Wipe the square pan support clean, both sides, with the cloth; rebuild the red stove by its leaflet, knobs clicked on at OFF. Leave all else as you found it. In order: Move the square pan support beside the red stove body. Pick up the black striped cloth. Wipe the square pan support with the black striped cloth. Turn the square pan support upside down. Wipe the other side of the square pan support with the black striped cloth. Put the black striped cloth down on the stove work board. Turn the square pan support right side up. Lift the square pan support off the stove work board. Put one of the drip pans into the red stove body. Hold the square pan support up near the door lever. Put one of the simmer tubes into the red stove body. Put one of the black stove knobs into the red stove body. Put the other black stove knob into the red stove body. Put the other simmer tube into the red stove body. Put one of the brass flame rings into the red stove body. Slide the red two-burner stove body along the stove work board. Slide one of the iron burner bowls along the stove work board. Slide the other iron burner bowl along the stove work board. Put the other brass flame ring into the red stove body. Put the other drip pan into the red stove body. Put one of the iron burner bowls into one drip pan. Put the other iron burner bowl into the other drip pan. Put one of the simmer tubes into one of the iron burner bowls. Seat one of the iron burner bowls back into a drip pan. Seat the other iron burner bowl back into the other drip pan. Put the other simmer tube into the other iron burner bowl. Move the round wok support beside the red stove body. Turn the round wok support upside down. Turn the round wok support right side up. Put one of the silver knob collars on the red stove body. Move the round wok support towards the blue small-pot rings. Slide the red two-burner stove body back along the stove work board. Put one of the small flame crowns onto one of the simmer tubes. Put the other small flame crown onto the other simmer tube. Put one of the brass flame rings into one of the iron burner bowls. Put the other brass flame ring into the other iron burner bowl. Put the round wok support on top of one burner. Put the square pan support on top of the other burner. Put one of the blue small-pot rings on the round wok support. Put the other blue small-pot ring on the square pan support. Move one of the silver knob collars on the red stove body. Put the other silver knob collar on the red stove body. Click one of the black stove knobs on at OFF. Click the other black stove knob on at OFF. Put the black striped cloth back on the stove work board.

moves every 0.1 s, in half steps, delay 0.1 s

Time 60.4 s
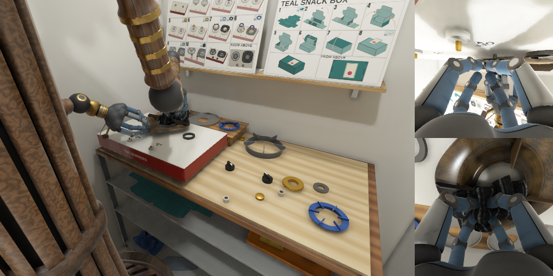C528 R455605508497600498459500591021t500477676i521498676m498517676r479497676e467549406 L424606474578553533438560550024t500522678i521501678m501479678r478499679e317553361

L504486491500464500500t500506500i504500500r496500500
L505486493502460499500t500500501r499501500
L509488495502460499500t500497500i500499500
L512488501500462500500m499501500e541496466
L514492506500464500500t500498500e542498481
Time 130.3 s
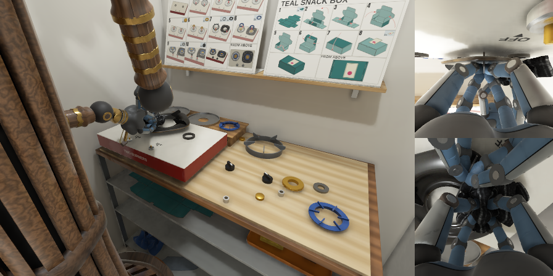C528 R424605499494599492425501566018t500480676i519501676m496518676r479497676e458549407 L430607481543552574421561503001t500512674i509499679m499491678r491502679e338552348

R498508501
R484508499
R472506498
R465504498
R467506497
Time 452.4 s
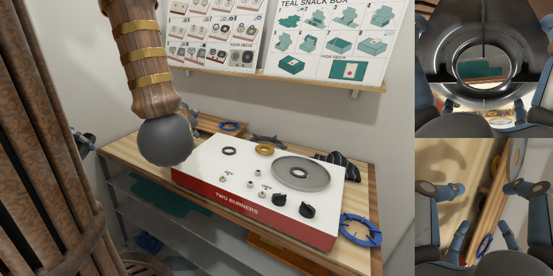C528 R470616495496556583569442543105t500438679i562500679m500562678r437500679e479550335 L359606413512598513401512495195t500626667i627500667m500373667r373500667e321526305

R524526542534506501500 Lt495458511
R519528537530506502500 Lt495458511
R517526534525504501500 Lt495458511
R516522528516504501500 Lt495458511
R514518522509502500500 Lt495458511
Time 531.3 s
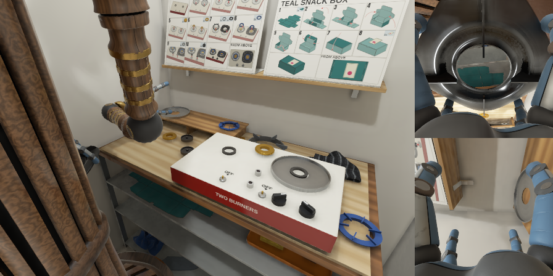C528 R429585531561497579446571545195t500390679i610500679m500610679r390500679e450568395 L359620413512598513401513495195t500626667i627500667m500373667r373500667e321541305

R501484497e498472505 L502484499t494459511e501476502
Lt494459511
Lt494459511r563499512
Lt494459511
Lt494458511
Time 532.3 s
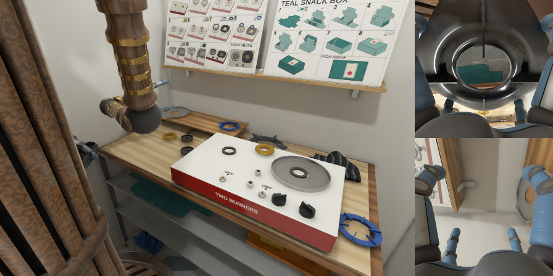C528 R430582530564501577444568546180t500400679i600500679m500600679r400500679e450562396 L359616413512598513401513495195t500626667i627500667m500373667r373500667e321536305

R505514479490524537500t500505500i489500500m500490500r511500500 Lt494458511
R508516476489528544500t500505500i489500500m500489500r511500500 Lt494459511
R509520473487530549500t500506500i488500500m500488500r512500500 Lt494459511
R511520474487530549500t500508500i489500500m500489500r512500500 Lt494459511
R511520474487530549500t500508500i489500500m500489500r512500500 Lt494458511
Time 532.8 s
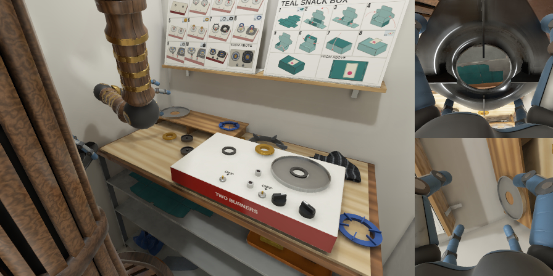C528 R432588523573534559433549556153t500411679i582500679m500583679r418500679e447561401 L359616413512598513401513495195t500626667i627500667m500373667r373500667e321536305

R511520474487530549500t500508500i488500500m500489500r512500500 Lt494458511
R514522475486530548500t500509500i488500500m500488500r512500500 Lt494459511
R517528476486530548500t500509500i488500500m500488500r512500500 Lt494459511
R520534478486530548500t500509500i488500500m500488500r512500500 Lt494459511
R524540481486530548500t500509500i495500500m500489500r505500500 Lt494458511
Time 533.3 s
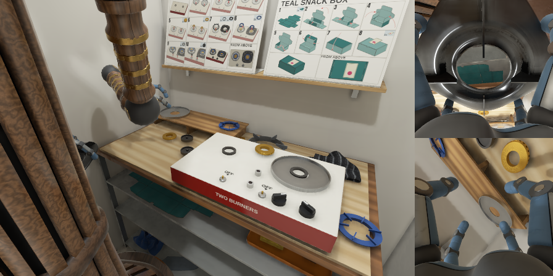C528 R435597516562571534433525570122t500425679i565500679m500566679r436500679e447559405 L359616413512598513401513495195t500626667i627500667m500373667r373500667e321536305

R526546485487530549500t500511500i495500500m500495500r505500500 Lt494458511
R528552485487530549500t500512500i496500500m500496500r504500500 Lt494459511
R531556486487528549500t500503500i497500500m500497500r502500500 Lt494459511
R531556486487528549500t500512497i479500495m500479495r520500495 Lt494459511
R528556485490528546500t500504500i499500500m500499500r501500500 Lt494458511
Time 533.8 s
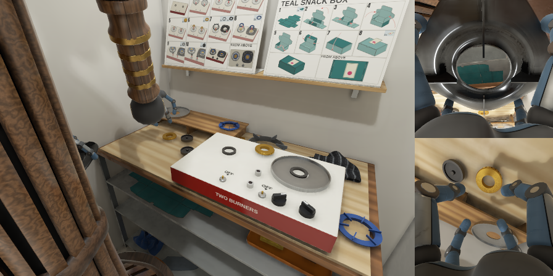C528 R441612511530595510448507585099t500438679i557500679m500556679r443500679e451559406 L359616413512598513401513495195t500626667i627500667m500373667r373500667e321536305

R525556487490526541500t500509499i491500498m500492498r509500498 Lt494458511
R521552489492520533500t500499501i509500502m500510502r491500502 Lt494459511
R514544493496512522500m500507501 Lt494459511
R508534494497506513500 Lt494459511
R503522496 Lt494458511
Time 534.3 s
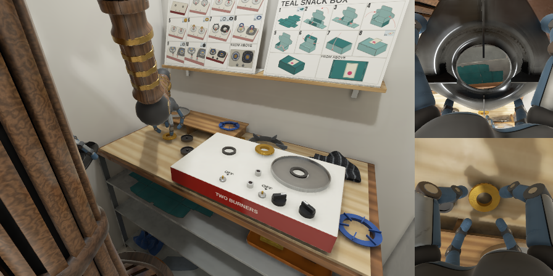C528 R445627509501600500464501593092t500444679i555500679m500555679r445500679e455560405 L359616413512598513401513495195t500626667i627500667m500373667r373500667e321536305

R502510499 Lt494458511
Lt494459511
Lt494459511
Lt494459511
Lt494458511
R499502498500508500500 Lt494458511
R498506496500518500500 Lt494459511
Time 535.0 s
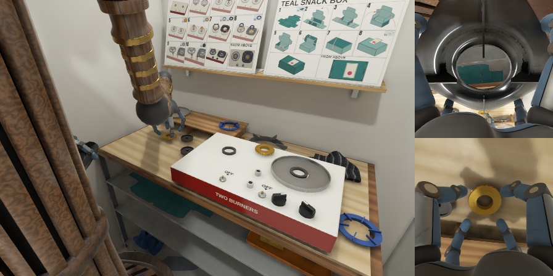C528 R445629509500600500464500593094t500443679i556500679m500557679r443500679e455560405 L359616413512598513401513495195t500626667i627500667m500373667r373500667e321536305

R497514495500522500500 Lt494459511
R495524496502522499500 Lt494459511
R498524496502516499500 Lt494458511
R501518497 Lt494458511
R502510499501500502500 Lt494459511
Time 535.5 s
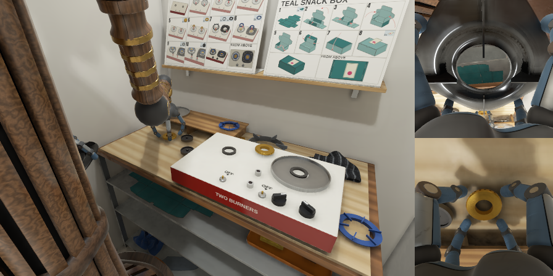C528 R444634508500600500481500598094t500443679i556500679m500557679r443500679e455560404 L359616413512598513401513495195t500626667i627500667m500373667r373500667e321536305

Lt494459511
Lt494459511r562500512
Rt500501500i499500500m500499500r501500500 Lt494458511
Rt500504500i495500500m500495500r505500500 Lt494458511
Lt494458511
Rt500504500i495500500m500495500r505500500 Lt494459511
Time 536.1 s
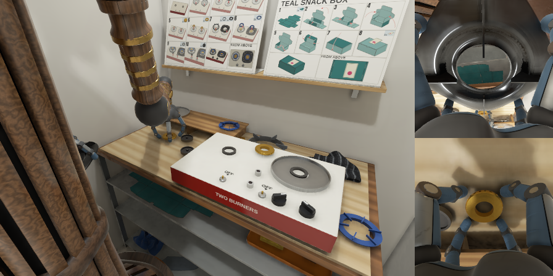C528 R444635508500600500481500598091t500445679i555500679m500555679r445500679e455560404 L359616413512598513401513495195t500626667i627500667m500373667r373500667e321536305

Rt500504500i495500500m500495500r505500500 Lt494459511
Rt500504500i495500500m500495500r505500500 Lt494458511m500566512
Rt500504500i495500500m500495500r505500500 Lt494458511
Rt500504500i499500500m500495500r505500500 Lt494458511
Rt500504500i501500500m501500500r500501500 Lt494458511
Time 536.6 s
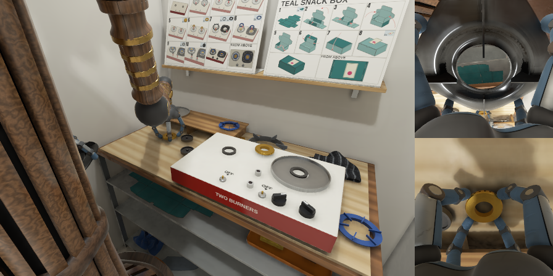C528 R444635508500600500481500598076t500452679i548500679m500548679r453500679e455560404 L359616413512598513401513495195t500626667i627500667m500373667r373500667e321536305

Rt500502500i495500499m500496499r504500499 Lt494458511
Rt500505498i488500497m500490497r510500497 Lt494459511
Rt500509497i482500495m499483495r515499495 Lt494459511
Rm500484495r515500495 Lt494458511
R499498498t500509497 Lt494458511
Ri485500495r515501495 Lt494458511
R499492498 Lt494458511
R501482497 Lt494459511r563499512
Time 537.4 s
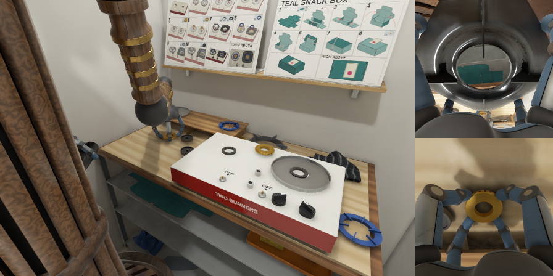C528 R444635508500600500481500598073t500453678i546500679m499546679r454499679e455560404 L359616413512598513401513495195t500626667i627500667m500373667r373500667e321536305

R501466497 Lt494459511
R502450499 Lt494458511
R499436498 Lt494458511r562499512
R499426498 Lt494458511
R503426492 Lt494459511
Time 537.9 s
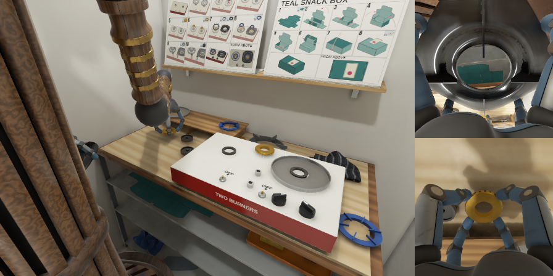C528 R444625508500600501481499598073t500453678i546500679m499546679r454499679e455560404 L359616413512598513401513495195t500626667i627500667m500373667r373500667e321536305

R508432485 Lt494459511
R518448464499496498500 Lt494458511
R527464443499492498500 Lt494458511
R534478422498490501500 Lt494458511
R542490407498490501500 Lt494459511
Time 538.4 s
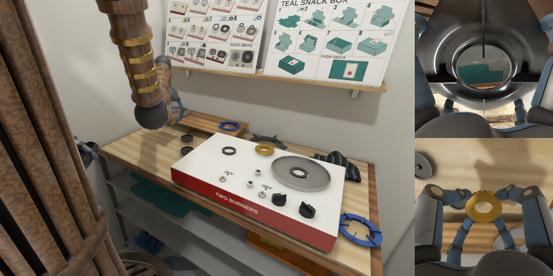C528 R448609501500600501478499598073t500453678i546500679m499546679r454499679e456562399 L359616413512598513401513495195t500626667i627500667m500373667r373500667e321536305

R547496398500490500500 Lt494459511
R548498397499490498500 Lt494458511
R547498398497488499500 Lt494458511
R547498398497488499500 Lt494458511
R547498398497488499500 Lt494459511
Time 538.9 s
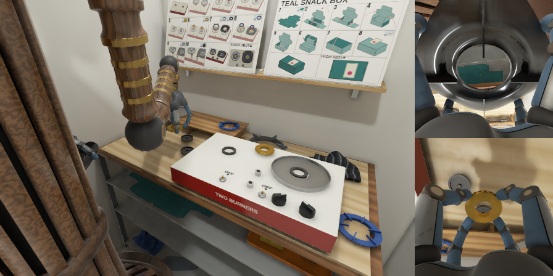C528 R460608474500600501468499595073t500453678i546500679m499546679r454499679e456566374 L359616413512598513401513495195t500626667i627500667m500373667r373500667e321536305

R546498396499488498500 Lt494459511
R547498398500490500500m502486495r515502495 Lt494458511
R547498398498490501500 Lt494458511
R547498398497488499500 Lt494458511
R547498398499488498500 Lt494459511
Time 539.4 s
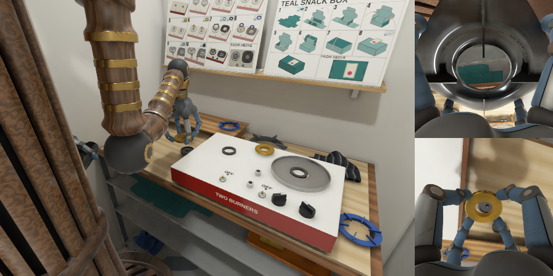C528 R472607447499600501458499591073t500453678i546500679m500546679r454500679e452565348 L359616413512598513401513495195t500626667i627500667m500373667r373500667e321536305

R547498398499490498500 Lt494459511
R547498398499490498500 Lt494458511
R542502407497490499500 Lt494458511
R537506418497490499500 Lt494458511
R527514439 Lt494459511
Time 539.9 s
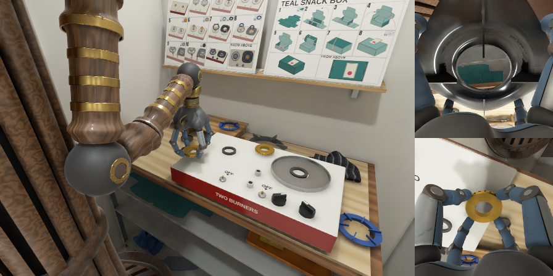C528 R485607419500600501449499586073t500453678i546500679m500546679r454500678e448558325 L359616413512598513401513495195t500626667i627500667m500373667r373500667e321536305

R518520461500496500500 Lt494459511
R509522482 Lt494458511
R502520495499500498500 Lt494458511
R500514500 Lt494458511
R500508500 Lt494459511m501566512
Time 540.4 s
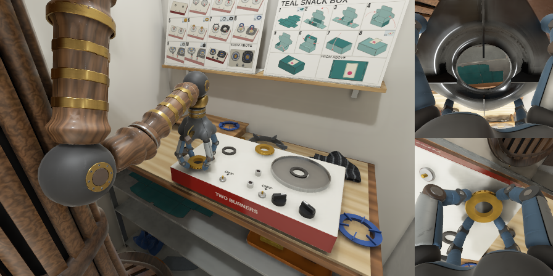C528 R489612409500600500446499584073t500453678i546500679m500546679r454500678e446554316 L359616413512598513401512495195t500626667i627500667m500373667r373500667e321536305

Lt494459511
R498500501 Lt494458511
Lt494458511
Lt494458511
Ri485501495m500486495r514500496 Lt494459511
Lt494459511
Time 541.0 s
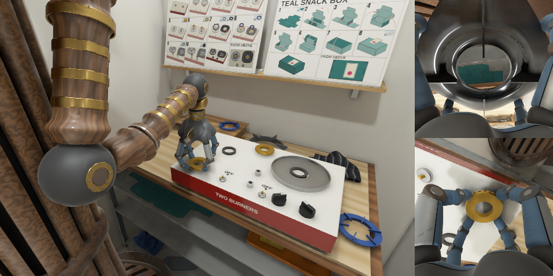C528 R489614410500600500446500584073t500453678i546500679m500546679r454500678e446554316 L359616413512598513401512495195t500626667i627500667m500373667r373500667e321536305

Lt494458511
R498500501 Lt494458511
Lt494458511
Lt494459511
Lt494459511
Lt494458511
Rt500506498i490500497m501491497r510501497 Lt494458511
Rt500501499i498500499m500498499r502500499 Lt494458511
R499500503t500499500i501500500m500501500r499500500 Lt494459511
Rt500499500i501500500m500501500r499500500 Lt494459511
Rt500498500i502500500m500502500r498500500 Lt494458511
